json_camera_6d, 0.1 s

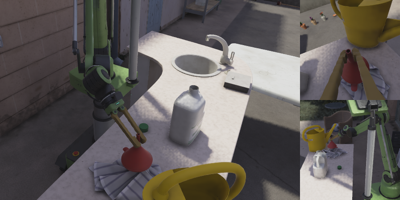R -37 141 869, 59 81 -7, -62 40 -67, 13. Camera 823, 9 -82 -56
{"arm": {"position": [-0.037, 0.141, 0.869], "rotation": [0.517, -0.438, -0.736, -0.624, 0.396, -0.674], "gripper": 0.013}}

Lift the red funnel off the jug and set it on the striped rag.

{"arm": {"position": [-0.039, 0.159, 0.882], "rotation": [0.517, -0.436, -0.736, -0.625, 0.396, -0.673], "gripper": 0.007}}
